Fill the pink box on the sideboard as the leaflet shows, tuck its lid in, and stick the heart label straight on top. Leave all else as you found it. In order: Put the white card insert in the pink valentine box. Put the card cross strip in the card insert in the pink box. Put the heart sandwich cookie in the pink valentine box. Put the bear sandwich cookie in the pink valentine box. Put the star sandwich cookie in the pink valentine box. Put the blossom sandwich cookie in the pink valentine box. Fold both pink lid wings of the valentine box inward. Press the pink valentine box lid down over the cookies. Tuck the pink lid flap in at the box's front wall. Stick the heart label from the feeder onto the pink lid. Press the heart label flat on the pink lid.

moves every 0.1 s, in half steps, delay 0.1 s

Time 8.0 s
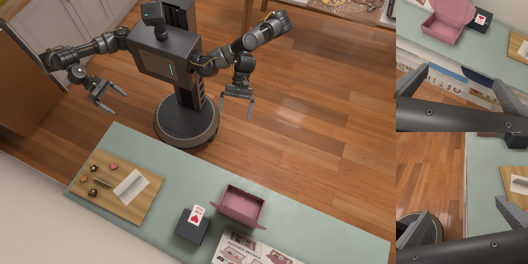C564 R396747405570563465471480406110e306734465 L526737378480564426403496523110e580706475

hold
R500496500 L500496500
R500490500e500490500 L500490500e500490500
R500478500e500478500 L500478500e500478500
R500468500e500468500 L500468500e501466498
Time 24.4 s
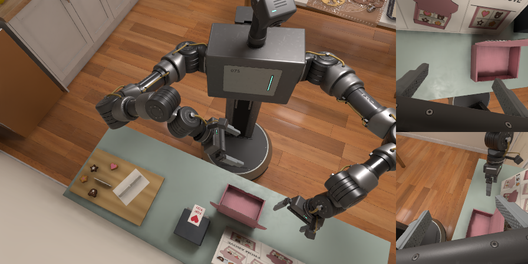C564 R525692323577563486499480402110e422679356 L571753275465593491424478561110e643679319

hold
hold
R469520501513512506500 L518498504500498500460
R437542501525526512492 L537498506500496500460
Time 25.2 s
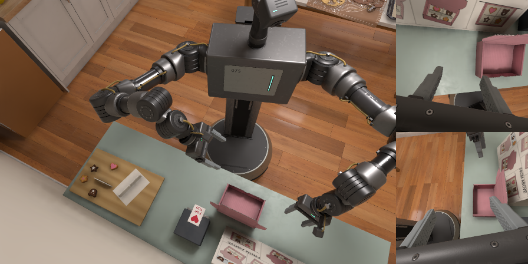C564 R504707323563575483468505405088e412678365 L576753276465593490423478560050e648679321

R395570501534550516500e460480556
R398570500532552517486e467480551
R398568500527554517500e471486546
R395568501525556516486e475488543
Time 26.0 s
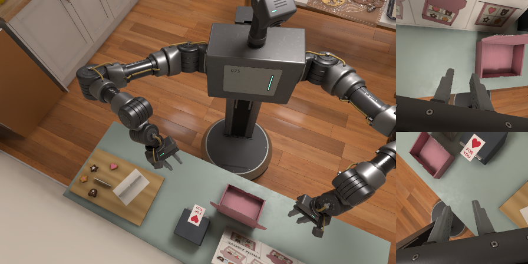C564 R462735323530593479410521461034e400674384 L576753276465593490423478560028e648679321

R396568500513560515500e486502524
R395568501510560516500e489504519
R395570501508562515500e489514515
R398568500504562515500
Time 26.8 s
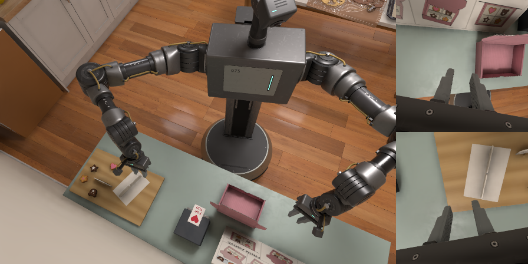C564 R422762324495597478409504541034e396681390 L576753276465593490423478560028e648679321

R427568501492550512500e497530496
R451556501493540510500
R477532498495522506500
hold
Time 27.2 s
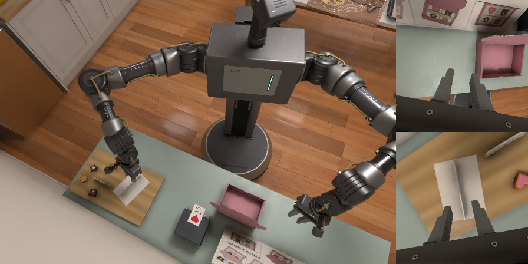C564 R408776324480595478427500569034e395688389 L576753276465593490423478560028e648679321

hold
hold
hold
R500518496
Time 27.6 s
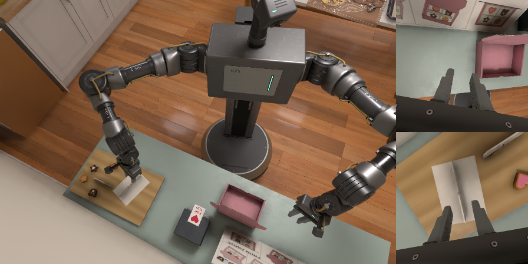C564 R408776324479595477428500569034e395688389 L576753276465593490423478560028e648679321

R500536491
R500548491
R500548491
R498542495
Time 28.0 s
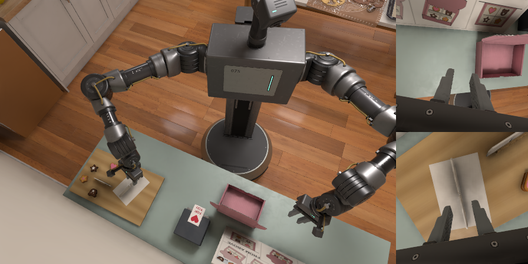C564 R408784322479595478428500569034e396692386 L576753276465593490423478560028e648679321

R497532496
R498516499
hold
hold
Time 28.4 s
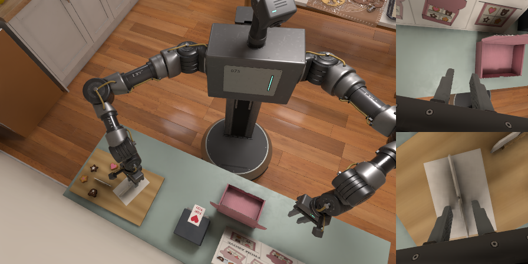C564 R408789322479595477427500569034e396695385 L576753276465593490423478560028e648679321

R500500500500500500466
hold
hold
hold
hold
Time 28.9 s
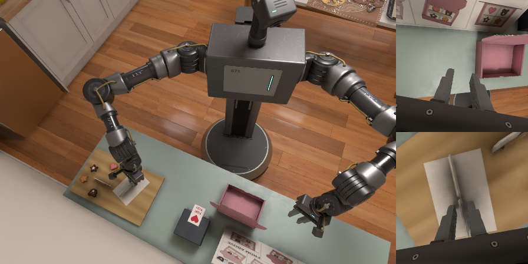C564 R408789322479595478427500569006e396695385 L576753276465593490423478560028e648679321

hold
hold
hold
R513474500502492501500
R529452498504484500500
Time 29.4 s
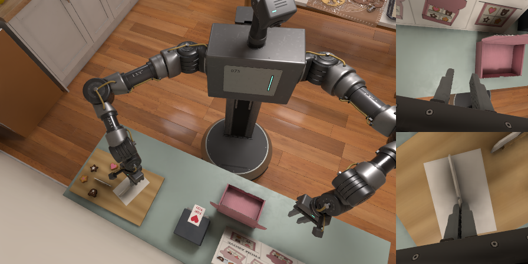C564 R408787322479595478426500567002e396694385 L576753276465593490423478560028e648679321

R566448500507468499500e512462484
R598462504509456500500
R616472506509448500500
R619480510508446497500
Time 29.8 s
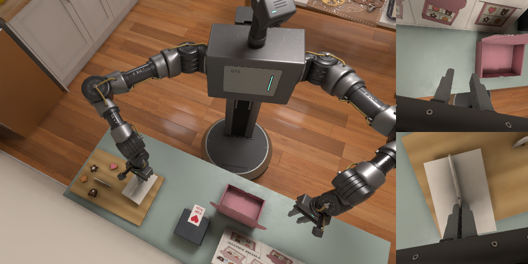C564 R426779322486596477410497544002e400688380 L576753276465593490423478560028e648679321

R621484515508446497500
R622484518506446496500
R622484518505446498500e540478448
R620484517504446497500
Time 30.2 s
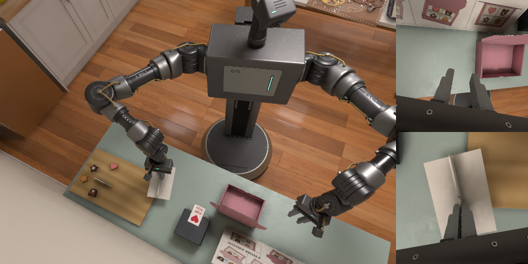C564 R450775325496597478400497508002e407684370 L576753276465593490423478560028e648679321

R621486515502446496500
R622486513502444496500
R620486508499446497500
R621486502499446497500e568488441
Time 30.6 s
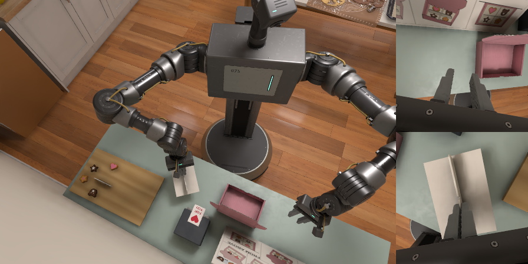C564 R475772328505598479405498469002e418682359 L576753276465593490423478560028e648679321

R621488491497446496500e576486443
R620490479495446497500
R617494467493446497500
R610498455493448497500
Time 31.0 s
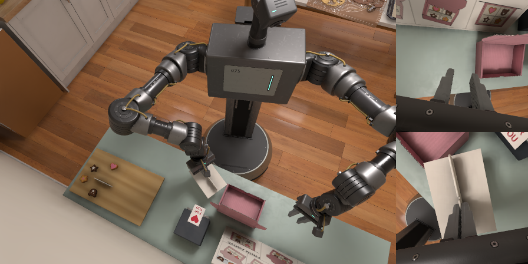C564 R500770324515597480424498435002e434681347 L576753276465593490423478560028e648679321

R603502440491446496500
R596508433491448496500
R586512421491460496500e570518469
R576518414493472497500
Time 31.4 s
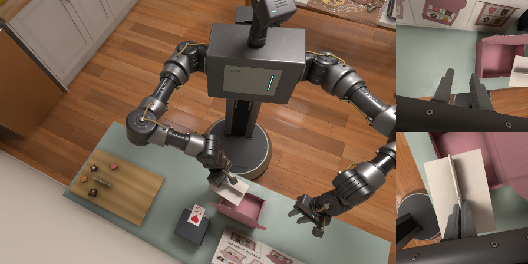C564 R520772310524595482450496413002e448685339 L576753276465593490423478560028e648679321

R556520420495486497500
R533520434
R514512460
hold
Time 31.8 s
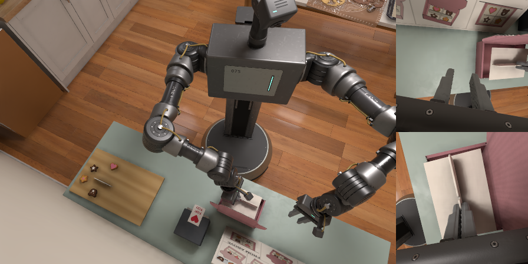C564 R528775297526595482456495410002e459688336 L576753276465593490423478560028e648679321

hold
hold
hold
hold
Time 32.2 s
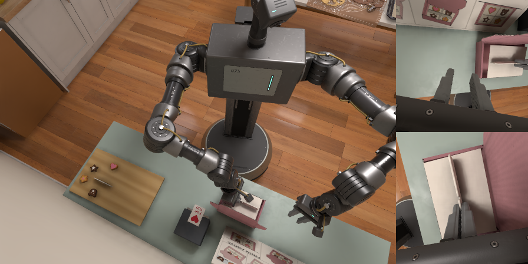C564 R528775297526595481456494411002e458688336 L576753276465593490423478560028e648679321

R496516498
R496532498
R496546498
R499548497499500502500
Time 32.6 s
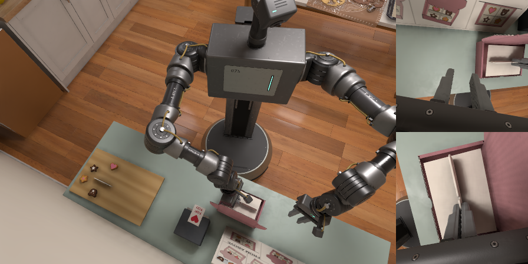C564 R528781297526595481456494411002e459692335 L576753276465593490423478560028e648679321

R499546497
R501540498500500500500
R500528500
R500518500
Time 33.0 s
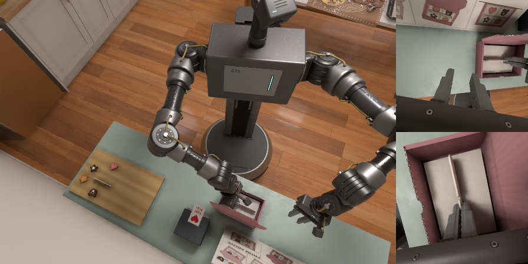C564 R528789296525595481456494410002e460698335 L576753276465593490423478560028e648679321

R499510502
R499504502500500500516
hold
hold
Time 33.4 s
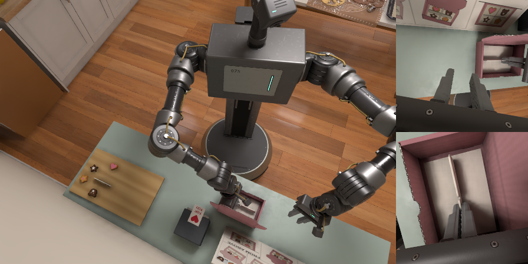C564 R528791296525595481456494410004e460699335 L576753276465593490423478560028e648679321

hold
hold
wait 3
R502474501
R500448504
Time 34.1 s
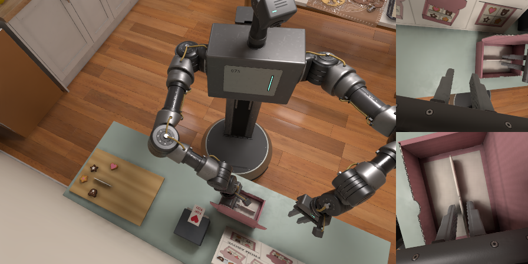C564 R527790296525595481456494410018e460698335 L576753276465593490423478560028e648679321

R498434510502508501500 L500498500
R490438517506516501500
R475452530511526501500
R459466540513536502500
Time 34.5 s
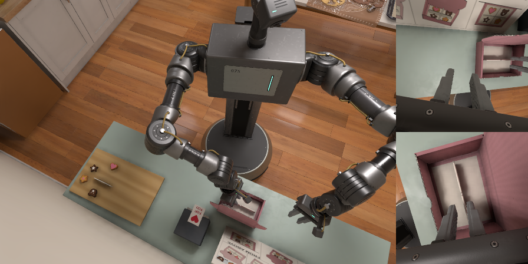C564 R526778299524595482449496414018e457690336 L576752276465593490423478560028e648679321

R443478546514542502500e457474515
R430482549516546503500
R416486551518552504500
R405488550518558504504
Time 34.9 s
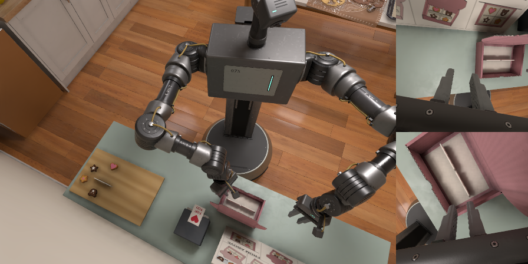C564 R514773308517597485426503433018e447685340 L576752276465593490423478560028e648679321

R395492545517564506500
R388492540514566507505
R384494534514566507500e436476541
R382496526514566509500e443468542
